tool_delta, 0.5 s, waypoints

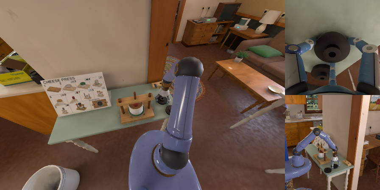R 181 702 526, 0 100 1, 95 -1 30, 89, tips 0 -53 147, 45 25 147, -45 27 146. Base. Camera 716, 0 77 64, 100 0 0

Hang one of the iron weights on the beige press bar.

R499494453500500499485t500528494i464480489m536478489
